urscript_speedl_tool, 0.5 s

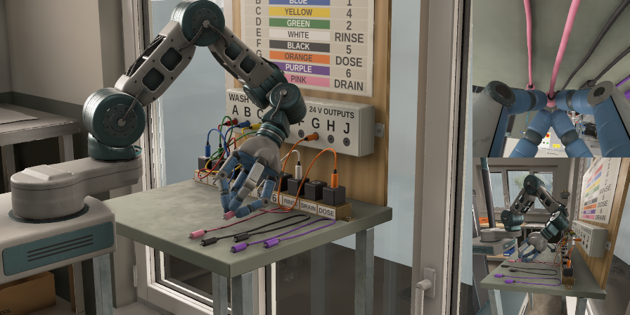R -18 466 1550, -48 71 -51, 31 -41 -86, 11, tips 0 -19 156, 19 0 156, 0 11 154, -11 0 154. Base. Camera 523, -1 23 97, 100 2 0

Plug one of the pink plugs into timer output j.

speedl(in_tool([0.008, 0.042, -0.125, 0.16, 0.60, -1.06]), a=5)
rq_move(255)
set_thumb([0.000, 0.014, -0.008])
set_index([-0.020, 0.000, -0.013])
set_middle([0.000, -0.019, -0.012])
set_ring([0.019, 0.000, -0.012])
set_base([0.000, 0.000, 0.000])
